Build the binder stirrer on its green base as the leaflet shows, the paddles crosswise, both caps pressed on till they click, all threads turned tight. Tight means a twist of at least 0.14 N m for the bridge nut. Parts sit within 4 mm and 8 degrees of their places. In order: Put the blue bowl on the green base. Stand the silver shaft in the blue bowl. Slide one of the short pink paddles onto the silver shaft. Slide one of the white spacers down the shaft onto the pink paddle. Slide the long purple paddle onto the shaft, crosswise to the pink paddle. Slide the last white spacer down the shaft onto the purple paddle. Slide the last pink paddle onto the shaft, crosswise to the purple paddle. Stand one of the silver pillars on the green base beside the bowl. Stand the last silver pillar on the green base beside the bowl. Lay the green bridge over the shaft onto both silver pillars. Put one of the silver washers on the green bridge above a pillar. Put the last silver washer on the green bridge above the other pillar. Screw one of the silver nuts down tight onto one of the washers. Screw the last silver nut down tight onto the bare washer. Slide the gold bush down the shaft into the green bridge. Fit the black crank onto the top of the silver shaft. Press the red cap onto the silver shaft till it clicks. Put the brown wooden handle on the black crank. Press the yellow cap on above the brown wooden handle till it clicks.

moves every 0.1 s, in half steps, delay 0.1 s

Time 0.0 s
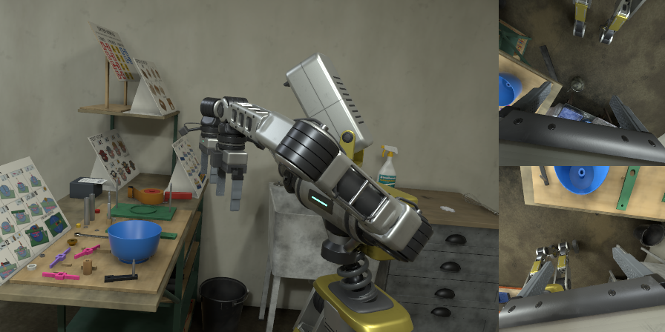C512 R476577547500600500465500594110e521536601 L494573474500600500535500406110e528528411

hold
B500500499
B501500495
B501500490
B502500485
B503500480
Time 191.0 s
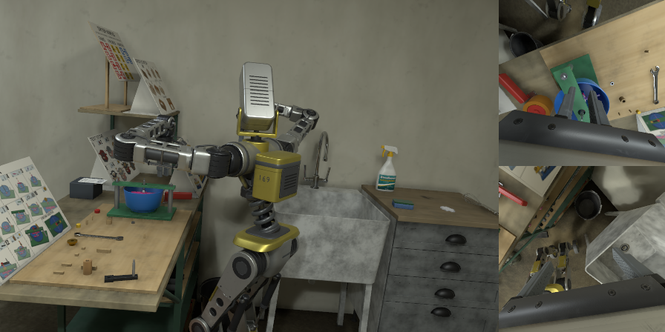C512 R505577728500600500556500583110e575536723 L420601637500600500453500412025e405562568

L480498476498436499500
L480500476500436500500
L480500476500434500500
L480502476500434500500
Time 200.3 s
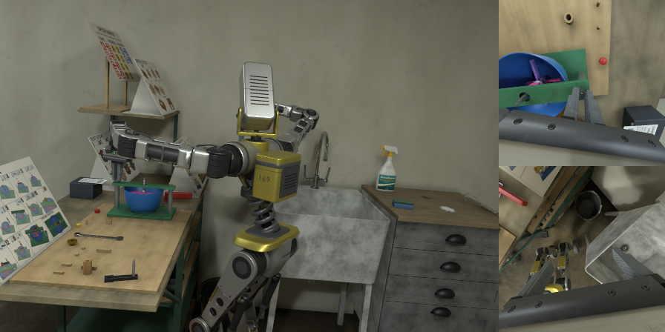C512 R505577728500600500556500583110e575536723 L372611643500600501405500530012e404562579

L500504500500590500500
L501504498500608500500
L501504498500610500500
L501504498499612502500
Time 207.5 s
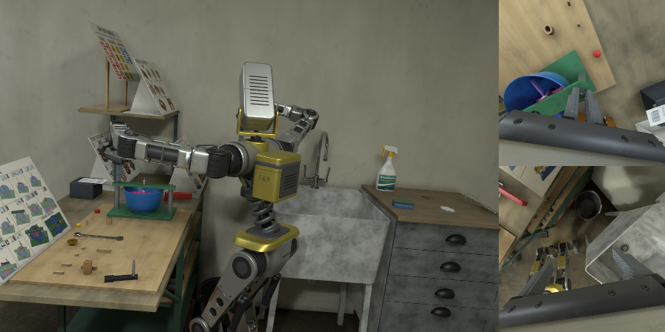C512 R504577728500600500556500583110e575536723 L372611643500600500430500572012e404562579

L503500499500608500500
L503500499500608500500
L503500499500608500500
L503500499500608500500
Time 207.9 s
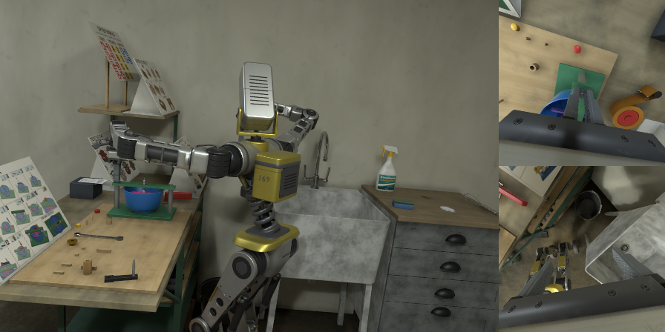C512 R504577728500600500556500583110e575536723 L372612643500600500503500600012e404563579

L501500498498610499500
L501500498498610499500
L502500497500608500500
L502500497500608500500
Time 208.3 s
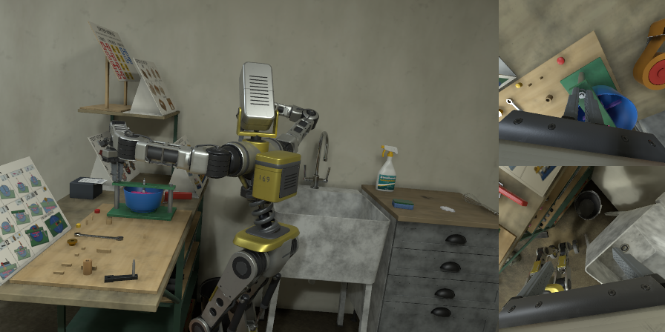C512 R505577728500600500556500583110e575536723 L372612644500600500575500567012e404564580

L502500497500608500500
L501500498498608499500e502492501
L499500497497608501500
L499500497499608502500
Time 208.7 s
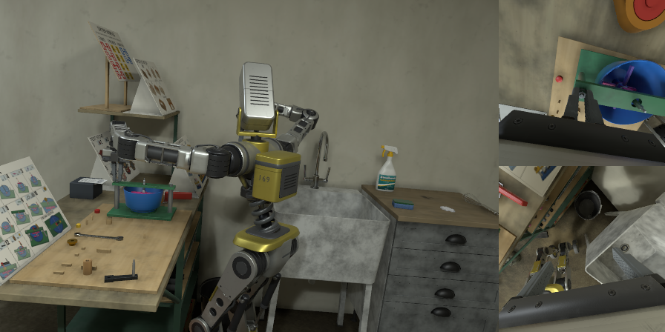C512 R505577728500600500556500583110e575536723 L372612644500600500600500492012e404563579

L499500497500608500500
L499500497500608500500
L499500497500608500500
L499500497500608500500
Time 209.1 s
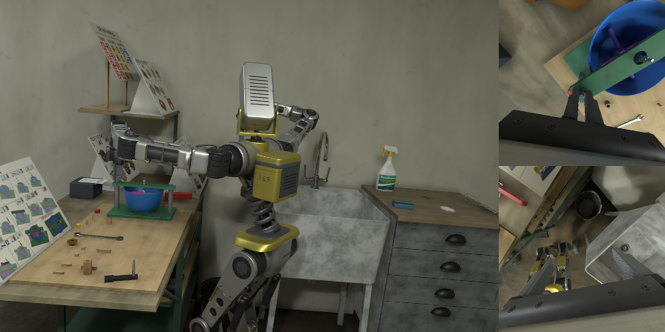C512 R505577728500600500556500583110e575536723 L372612644500600500564500423012e404563579

L499500497500608500500
L498500499499608502500
L498500499499608502500
L498500499500608500500
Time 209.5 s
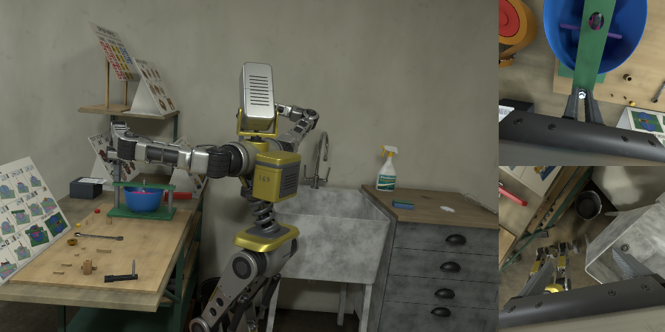C512 R505577728500600500556500583110e575536723 L372612643500600500488500401012e404564579

L498500499500608500500
L498500499500600500500
L500500500500564500500
hold
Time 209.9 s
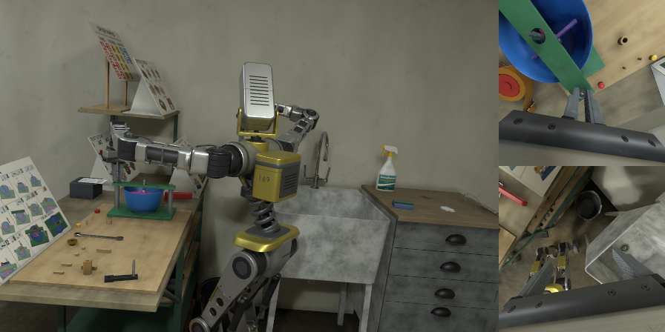C512 R505577728500600500556500583110e575536723 L372612643500600500424500435012e404564579

hold
L500500500500500500500
hold
L500500500500500500510
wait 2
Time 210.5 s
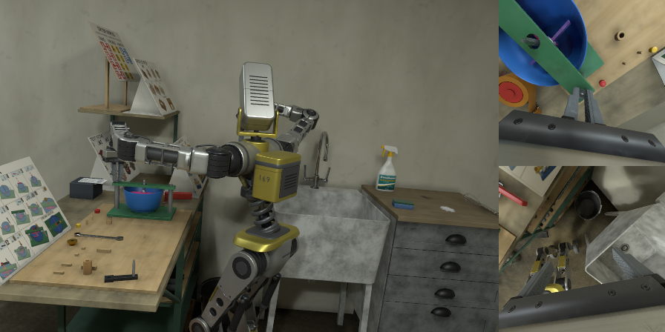C512 R505577728500600500556500583110e575536723 L372612643500600500422500438022e404564579

hold
L500500500500492500500
L500500500500456500500
L500500500500416500500
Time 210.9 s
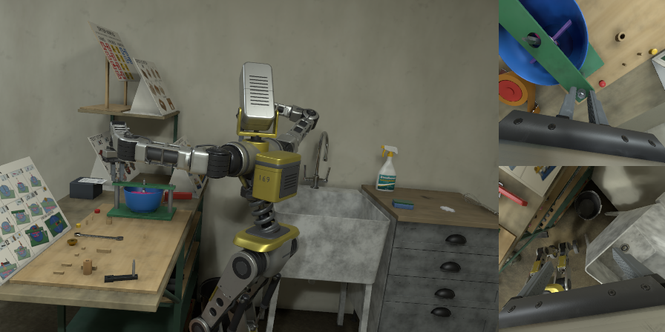C512 R505577728500600500556500583110e575536723 L372612643500600500426500433022e404564579

L500500500500396500500
L500500500500392500500
L500500500500392500500e500492500
L500500500500392500500
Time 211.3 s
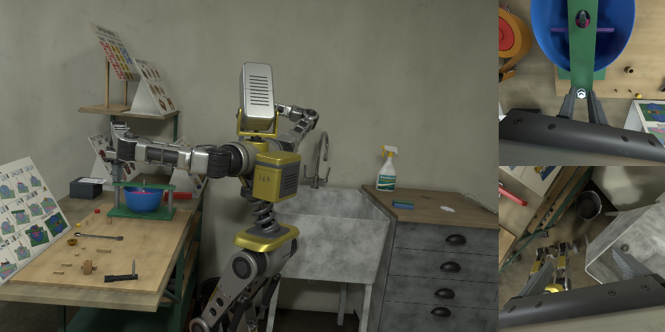C512 R505577728500600500556500583110e575536723 L372612643500600500492500400022e404564579

L500500500500392500500
L500500500500392500500
L500500500500392500500
L500500500500392500500
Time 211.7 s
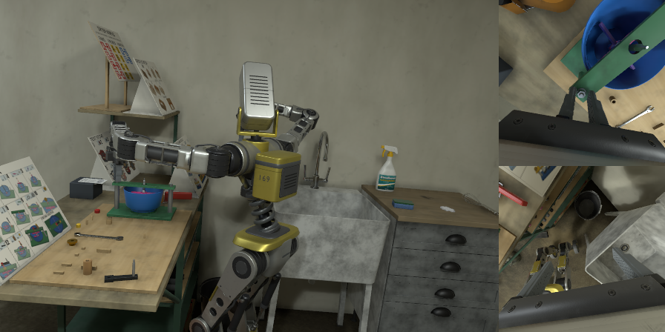C512 R505577728500600500556500583110e575536723 L372612643500600500566500425022e404564579

L500500500500392500500
L500500500500390500500
L500500500500390500500
L500500500500392500500
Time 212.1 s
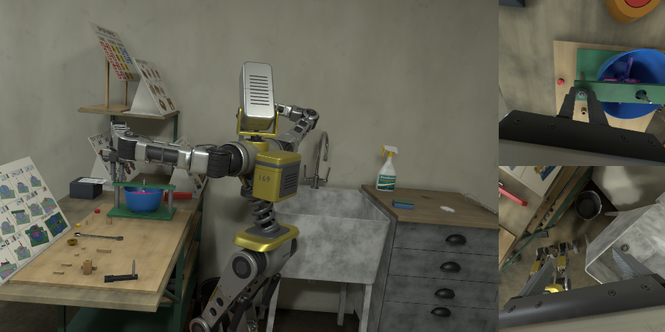C512 R505577728500600500556500583110e575536723 L372612643500600500600500496022e404564579

L500500500500392500500
L500500500500392500500
L500500500500392500500e501492498
L500500500500392500500
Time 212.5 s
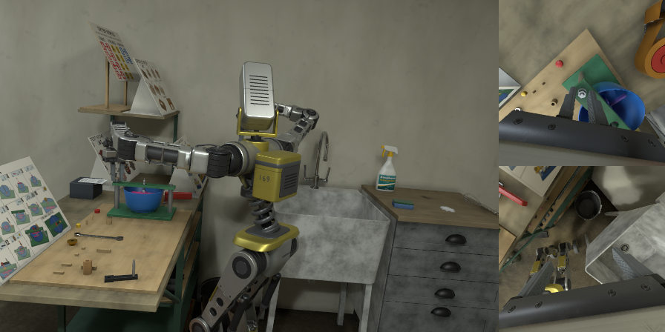C512 R505577728500600500556500583110e575536723 L372612643500600500572500569022e404564579

L500500500500392500500
L500500500500392500500
L500500500500392500500
L500500500500392500500
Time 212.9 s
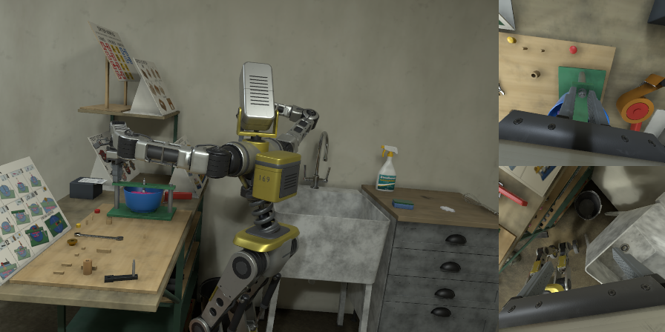C512 R505577728500600500556500583110e575536723 L372612643500600500500500600022e404563579

L500500500500392500500
L500500500500392500500
L500500500500392500500
L500500500500398500500
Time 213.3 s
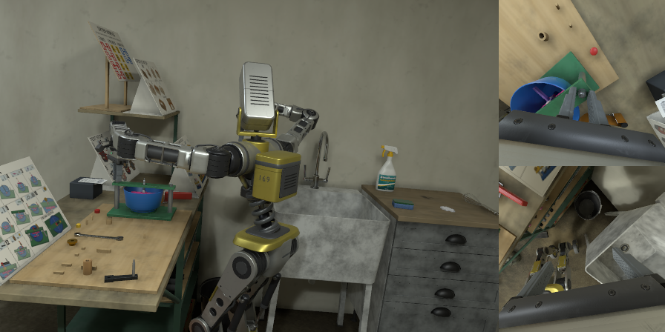C512 R505577728500600500556500583110e575536723 L372612643500600500428500569022e404563579

L500500500500436500500
hold
L500500500500496500500
L500500500500500500478
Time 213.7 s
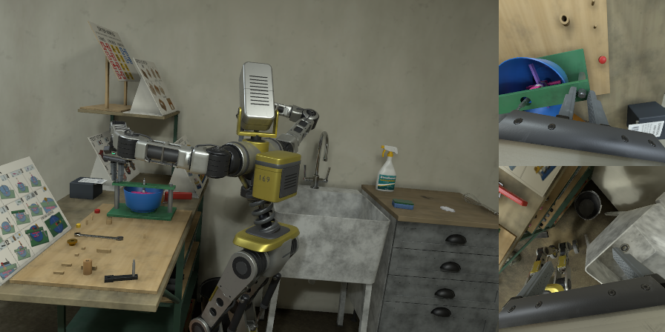C512 R505577728500600500556500583110e575536723 L372612643500600500407500537022e404563579

hold
hold
hold
L500500500500508500500
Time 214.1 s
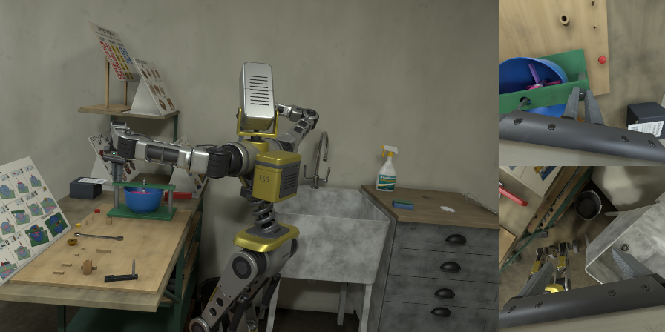C512 R505577728500600500556500583110e575536723 L372612643500600500407500537012e404563579

L500500500500544500500
L501500498500584500500
L501500498498604499500
L501500498498608499500
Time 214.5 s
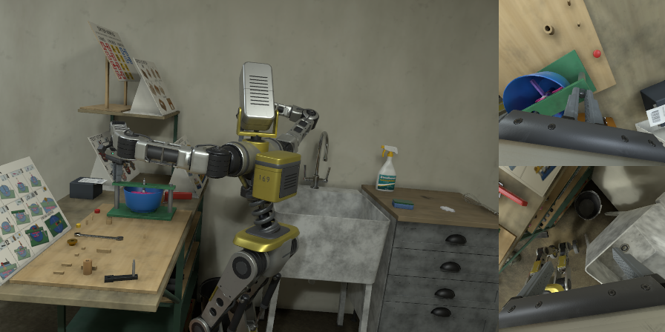C512 R504577728500600500556500583110e575536723 L372612643500600500430500572012e404563579

L501500498500608500500
L501500498500608500500
L501500498500608500500
L501500498500608500500e500494500
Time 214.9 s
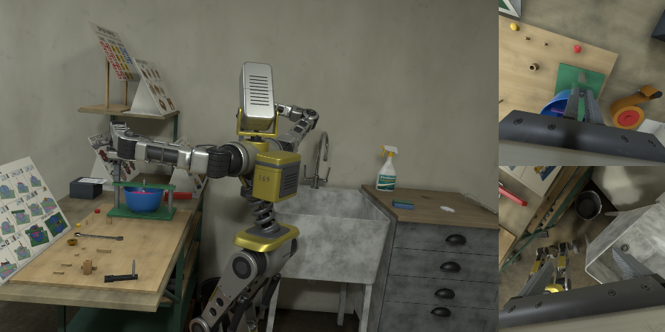C512 R505577728500600500556500583110e575536723 L372612643500600500503500600012e404563579

L501500498500610500500
L501500498500610500500
L501500498498608499500
L501500498498608499500
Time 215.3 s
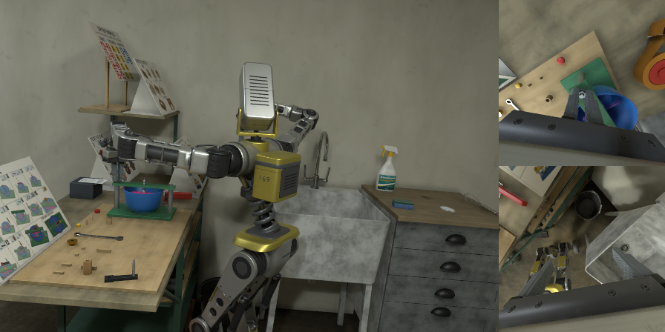C512 R505577728500600500556500583110e575536723 L372612644500600500575500566012e404563579

L501500498500608500500
L501500498500608500500
L501500498500608500500
L501500498500608500500
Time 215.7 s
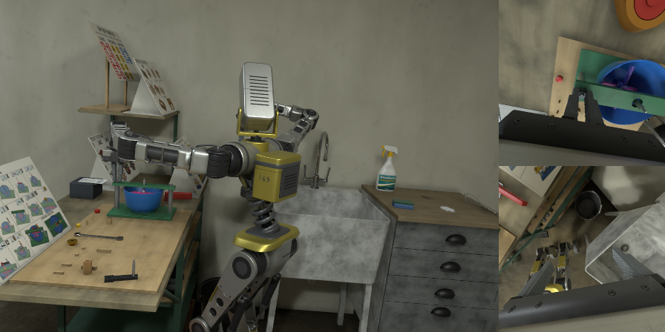C512 R505577728500600500556500583110e575536723 L372612644500600500600500492012e404563579

L499500497500608500500
L499500497500608500500
L499500497500608500500
L499500497500608500500
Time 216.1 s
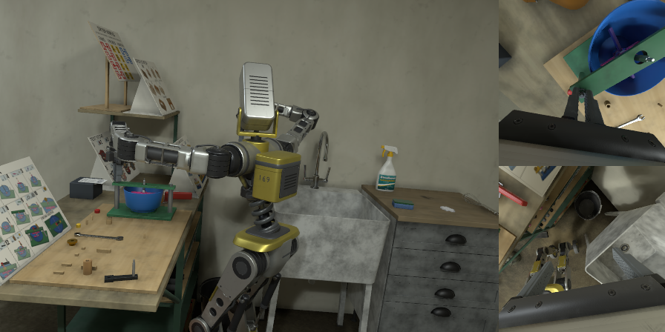C512 R505577728500600500556500583110e575536723 L372612644500600500564500423012e404564579

L499500497499608502500
L498500499499608502500
L498500499500608500500
L498500499500608500500
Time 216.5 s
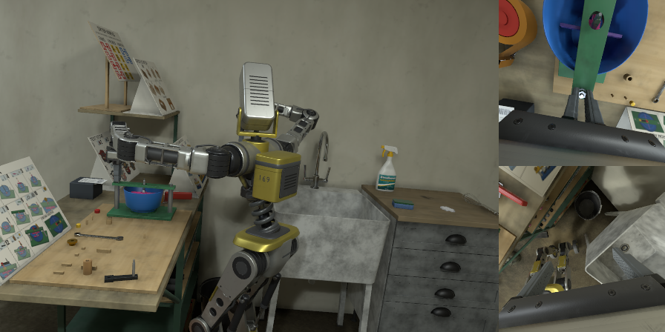C512 R505577728500600500556500583110e575536723 L372612643500600500488500401012e404564579

L500500500500608500500
L500500500500600500500e501492498
L500500500500564500500
hold
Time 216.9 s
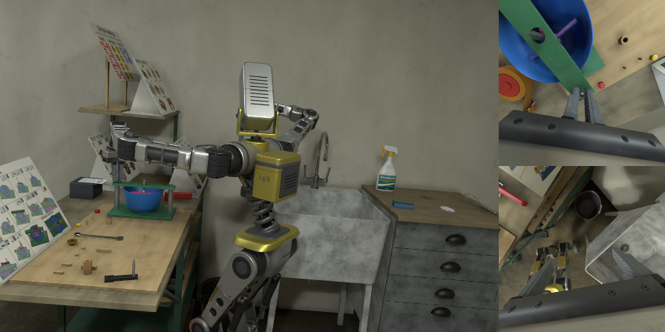C512 R505577728500600500556500583110e575536723 L372612643500600500424500435012e404564579

L500500500500504500500
hold
hold
L500500500500500500510
hold
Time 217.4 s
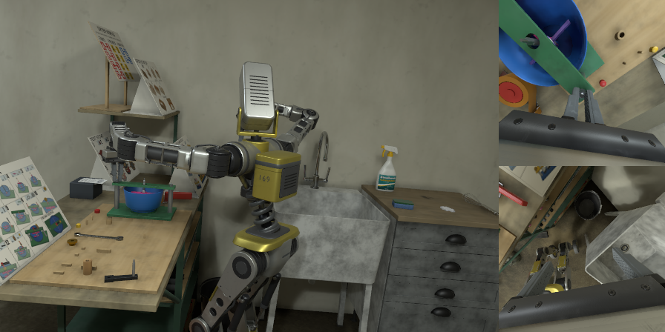C512 R505577728500600500556500583110e575536723 L372612643500600500421500438012e404564579

hold
hold
L500500500500492500500
L500500500500456500500
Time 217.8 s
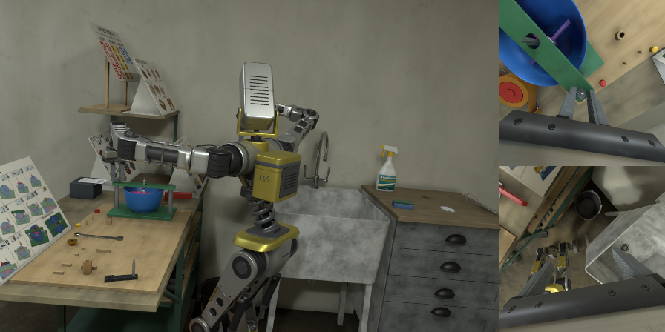C512 R505577728500600500556500583110e575536723 L372612643500600500422500438022e404564579

L500500500500416500500
L500500500500396500500
L500500500500392500500
L500500500500392500500
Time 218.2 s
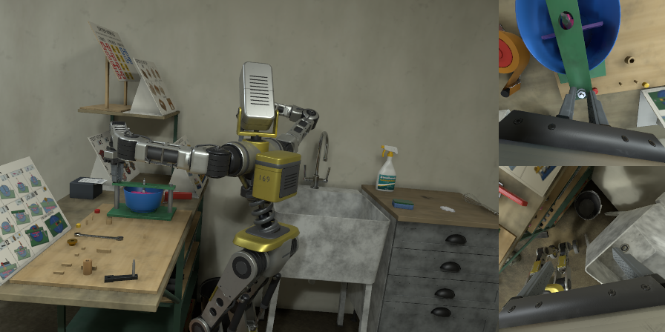C512 R505577728500600500556500583110e575536723 L372612643500600500472500404022e404564579

L500500500500392500500
L500500500500392500500
L500500500500390500500
L500500500500390500500
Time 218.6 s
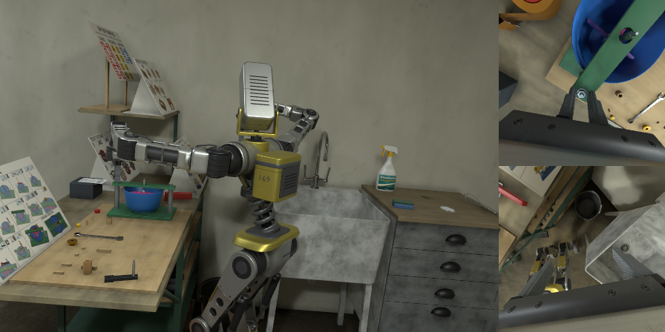C512 R505577728500600500556500583110e575536723 L372612643500600500550500413022e404564579

L500500500500392500500
L500500500500392500500
L500500500500392500500
L500500500500392500500
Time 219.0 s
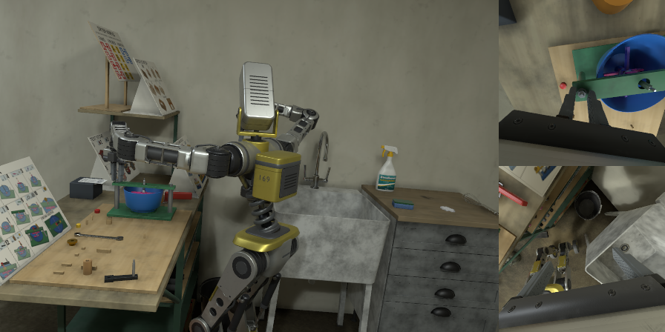C512 R505577728500600500556500583110e575536723 L372612643500600500597500476022e404564579

L500500500500392500500e501494498
L500500500500392500500
L500500500500392500500
L500500500500392500500
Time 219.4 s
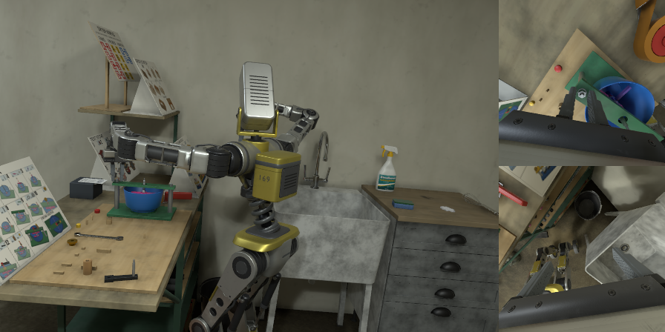C512 R505577728500600500556500583110e575536723 L372612643500600500585500553022e404563579

L500500500500392500500
L500500500500392500500
L500500500500392500500
L500500500500392500500
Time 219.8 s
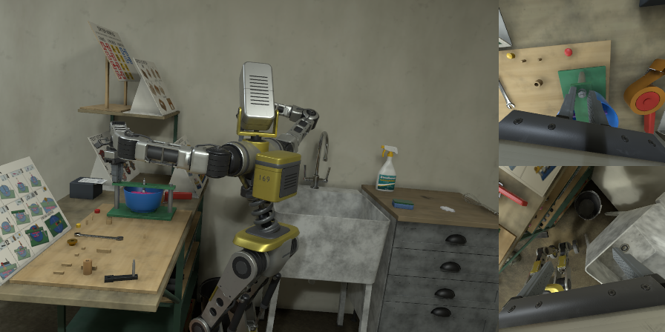C512 R505577728500600500556500583110e575536723 L372612643500600500520500598022e404563579

L500500500500392500500
L500500500500392500500
L500500500500392500500e500492500
L500500500500390500500
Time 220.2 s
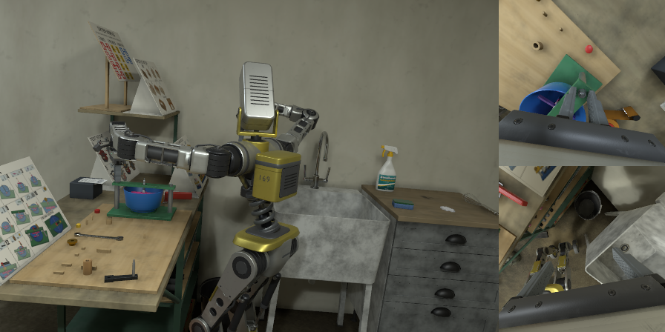C512 R505577728500600500556500583110e575536723 L372612643500600500444500583022e404563579

L500498500500398500500
L501500498500436500500
hold
hold
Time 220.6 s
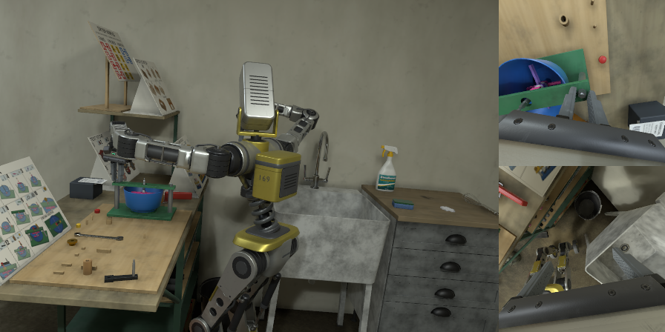C512 R505577728500600500556500583110e575536723 L372612643500600500407500537022e404562579

L500500500500500500478
hold
hold
hold
